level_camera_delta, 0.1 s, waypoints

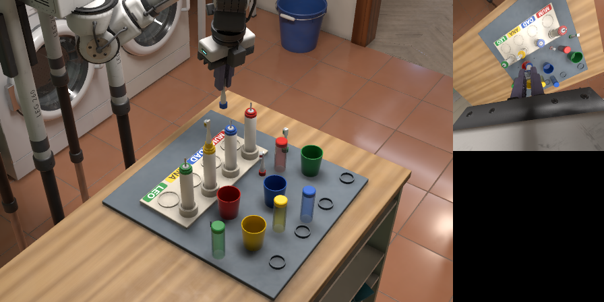R -12 806 1142, -9 99 11, 80 0 59, 10. Base. Camera 1151, 0 66 75, 100 1 0

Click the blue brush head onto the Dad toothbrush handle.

R510500540501489500491 B501500500
